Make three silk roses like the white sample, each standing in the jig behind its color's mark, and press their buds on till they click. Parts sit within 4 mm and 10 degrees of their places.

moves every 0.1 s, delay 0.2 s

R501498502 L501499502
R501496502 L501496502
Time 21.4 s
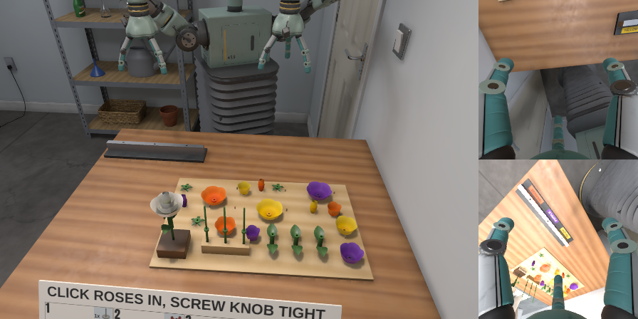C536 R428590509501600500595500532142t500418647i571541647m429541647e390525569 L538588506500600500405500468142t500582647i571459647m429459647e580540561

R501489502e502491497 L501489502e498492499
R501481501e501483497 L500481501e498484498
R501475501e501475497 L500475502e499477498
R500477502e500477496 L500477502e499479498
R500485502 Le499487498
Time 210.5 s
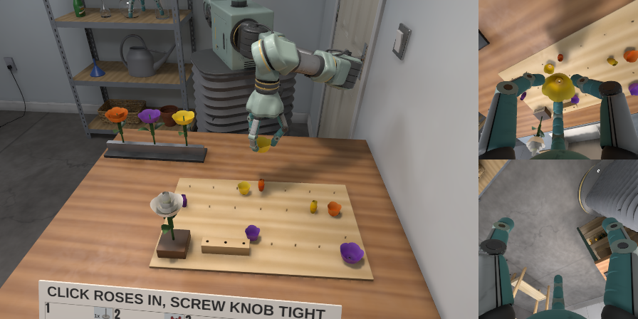C536 R390581666500600500534500406142t500418647i571541647m429541647e449516705 L514619442496600499600504499049t500531647i528484646m471483646e574583477

L445488542501510500500
L445488542501511501500
L445489543501510501500
L445490543500510501500
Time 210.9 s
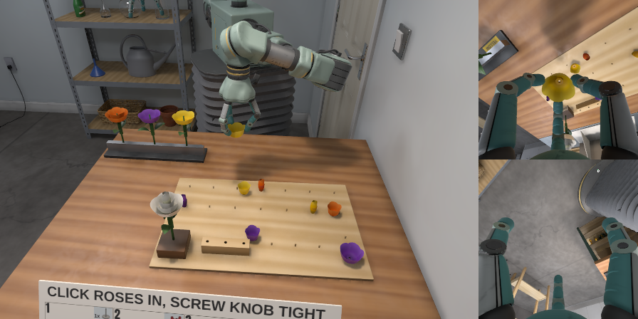C536 R390581666500600500534500406142t500418647i571541647m429541647e449516704 L496615455496600500599504488049t500531647i528484646m471483646e565581470

L445491543500509500500
L445492543500509500500
L445493543501508500500
L445495542500508501500
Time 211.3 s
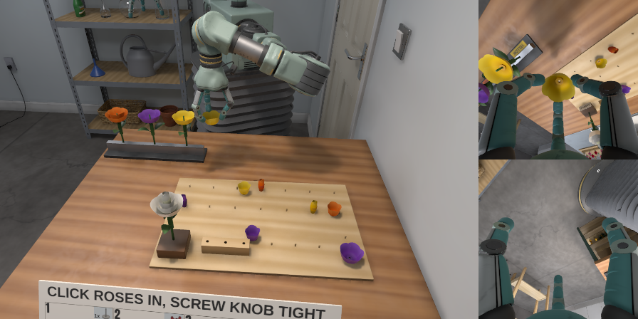C536 R390581666500600500534500406142t500418647i571541647m429541647e449516705 L478612469496600501597505477049t500531647i528484646m471483646e548580461

L447497541500507501500e432493491
L451500538500506501500
L461503531
L472506523501503501500
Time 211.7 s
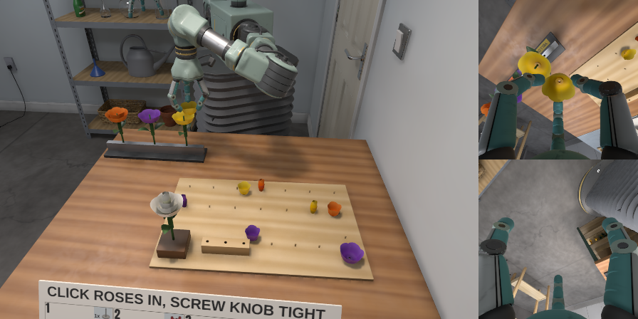C536 R390582666500600500534500406142t500418647i571541647m429541647e449517705 L460611482496600501595505469049t500531647i528484646m471483646e525579456

L485506513
L493503506
hold
L500499501500500500500
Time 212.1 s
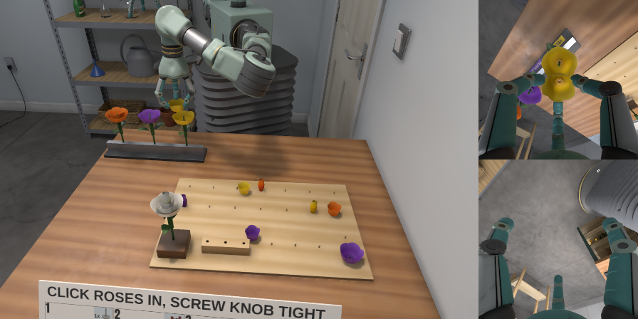C536 R390582666500600500534500406142t500418647i571541647m429541647e449517705 L451613489495600502594505466049t500531647i528484646m471483646e512578456

hold
hold
L501499500
hold
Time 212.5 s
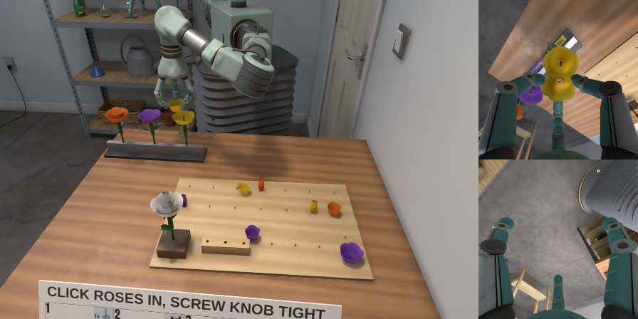C536 R390582666500600500534500406142t500418647i571541647m429541647e449517705 L450613489495600502594505466049t500531647i528484646m471483646e511578456

L502499500
L503499499
hold
hold
hold
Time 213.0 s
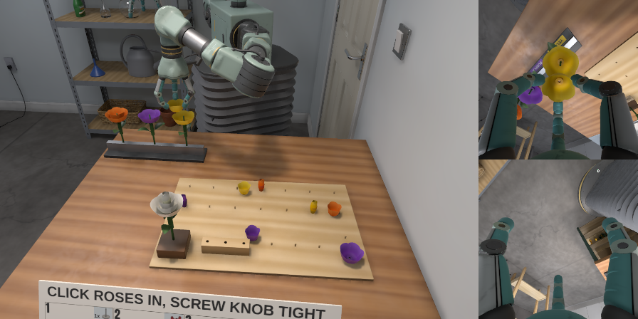C536 R390582666500600499534500406142t500418647i571541647m429541647e449517705 L451613489495600502594505466049t500531647i528484646m471483646e511578456

hold
L506501506
L511503510
L513508512
L511511510
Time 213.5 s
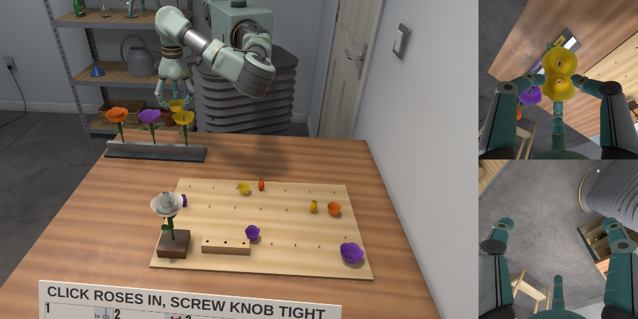C536 R390582666500600499534499406142t500418647i571541647m429541647e449517705 L451613489495600502594505466049t500531647i528484646m471483646e511578456

L507512506i497504499
L504511503
L502510501
L501510500
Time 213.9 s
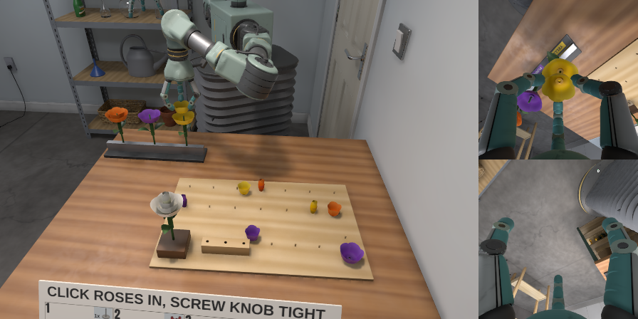C536 R390582666500600499534499406142t500418647i571541647m429541647e449517705 L454616492495600502594505466049t500531647i528484646m471483646e513580455

L500512499
L500513499
L500510499
hold
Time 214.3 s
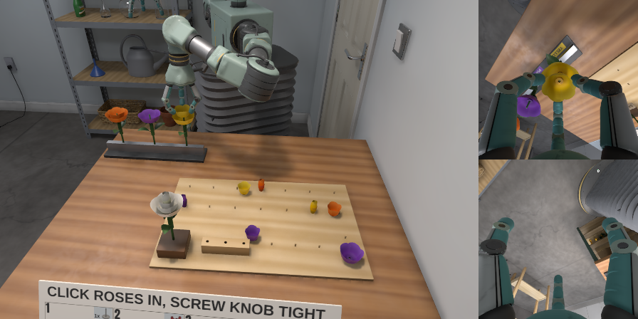C536 R390582666500600499534499406142t500418647i571541647m429541647e449517705 L455620492495600502594505466049t500531647i528484646m471483646e514581455

hold
hold
hold
hold
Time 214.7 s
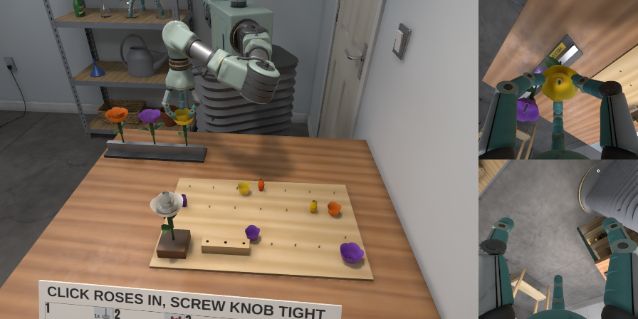C536 R390582666500600500534500406142t500418647i571541647m429541647e449517705 L454623492495600502594505466049t500531647i528484646m471483646e515582455

Li496502499m503503499
L500499501
hold
hold
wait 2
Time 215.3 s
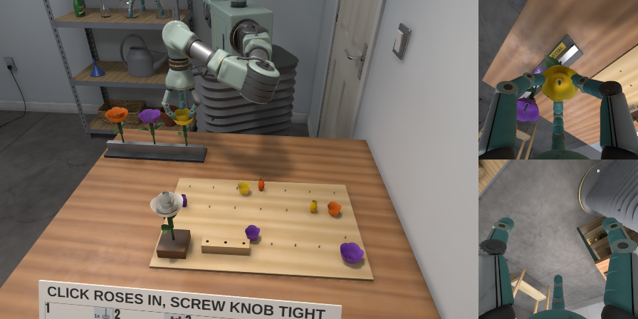C536 R390582666500600500534500406142t500418647i571541647m429541647e449517705 L454623492495600502594505466049t500531647i528484646m471483646e515582455

Lt500498500i498501500m501501500
Lt500499500i499500500m501500500
Lt500502500i501499500m499499500
Lt500503500i503499500m498499500
Lt500504500i504498500m496498500
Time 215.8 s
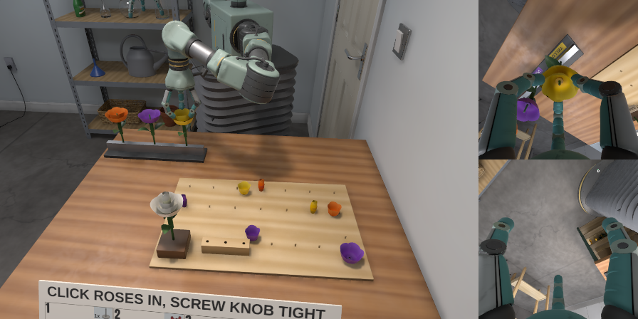C536 R390582666500600500534500406142t500418647i571541647m429541647e449517705 L454623492495600502594505466050t500532647i528483647m471483646e515583455

Lt500507500i505497500m495497500
Lm497498500
Lm498499500
hold
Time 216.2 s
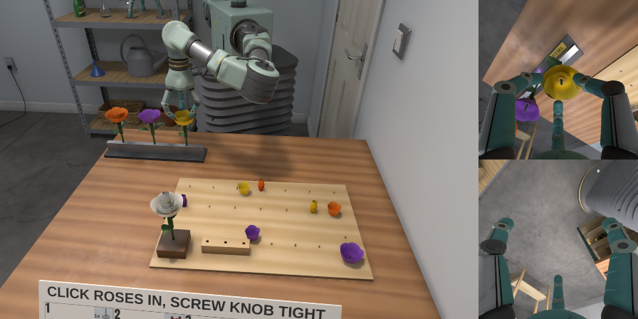C536 R390582666500600499534500406142t500418647i571541647m429541647e449517705 L454623492495600502594505466058t500536647i532482647m467481646e515583455

hold
L502493500
L503484498500501500500
L512477490499504500500
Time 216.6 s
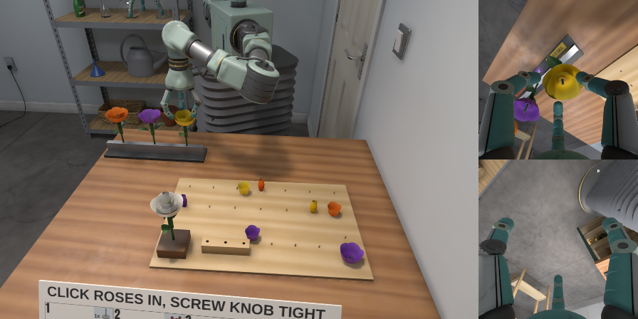C536 R390582666500600499534500406142t500418647i571541647m429541647e449517705 L454623492495600502594505466063t500540647i534480647m466480646e515583455

L525475477498508500500
L538480463497512499500
L547487454497515499500
L551493450496518498500
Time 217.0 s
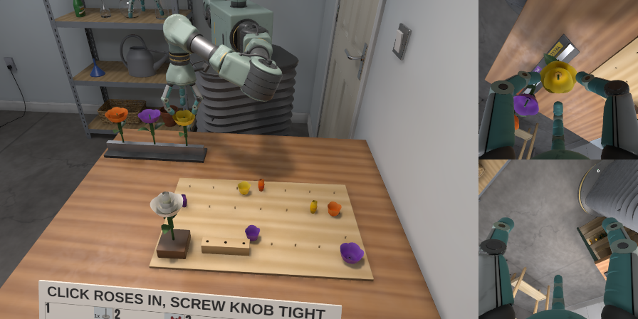C536 R390582666500600499534499406142t500418647i571541647m429541647e449517705 L457618489495600501593505462064t500540647i534480647m466480646e518580455

L553498449496520498500
L552500449495522497500
L551502450495524497500
L550503451495525497500
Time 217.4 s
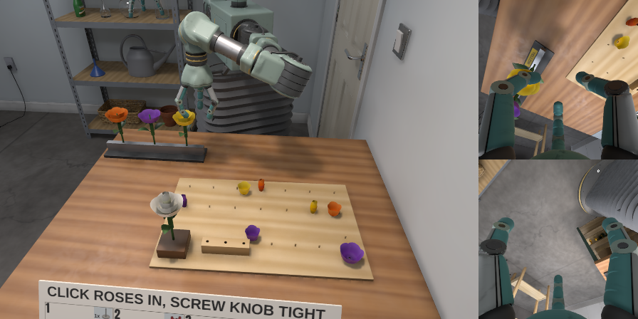C536 R391581666500600499534499406142t500418647i571541647m429541647e449517705 L472614474496600499584502446064t500540647i534480647m466480646e538580458

L549504453495525497500
L548505454495525496500
L547505455495525496500e534495519
L545506456495525495500e530495518
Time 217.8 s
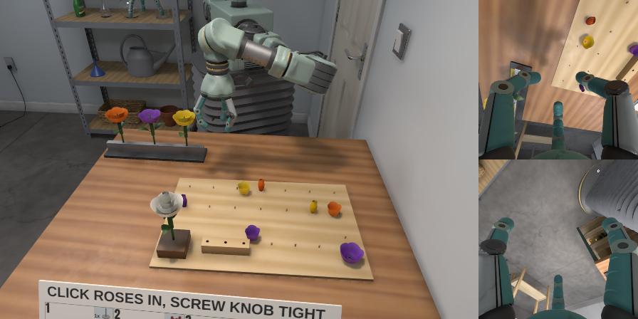C536 R390582666500600499534499406142t500418647i571541647m429541647e449517705 L486615460498600495570498428064t500540647i534480647m466480646e555581465

L544506457495525495500
L544507458495525495500
L544508459496525495500
L543508459496524495500
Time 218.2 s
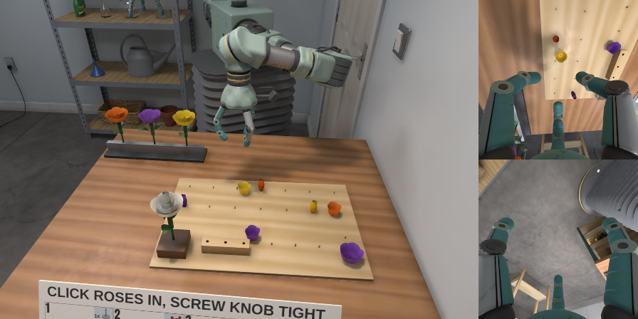C536 R390581666500600500534500406142t500418647i571541647m429541647e449516705 L503618443501600490544491411064t500540647i534480647m466480646e566579471

L543509459496524495500e515496512
L543509458496524494500e512497510
L543510458496525494500e509498508
L544510457496525494500e506499505
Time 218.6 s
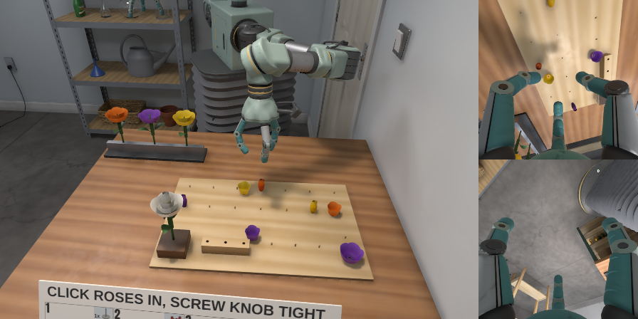C536 R390581666500600500534500406142t500418647i571541647m429541647e449516705 L517621429503599486518485403064t500540647i534480647m466480646e572576476

L545512457496524493500
L546512456496524493500
L547514455496524493500
L548516454497524493500
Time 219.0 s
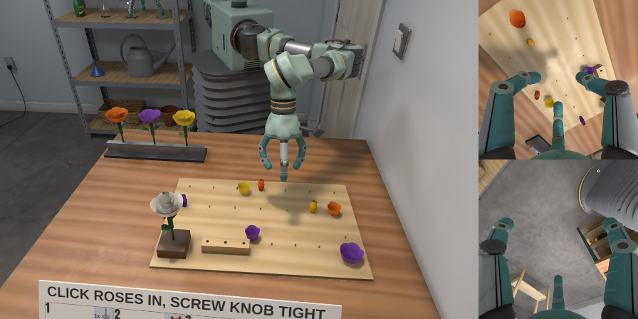C536 R390581666500600500534500406142t500418647i571541647m429541647e449517704 L530625415505598481490482402064t500540647i534480647m466480646e575576478

L549518453497523492500e490508491
L549521452497522492500
L548523452497521493500
L546526454497519493500
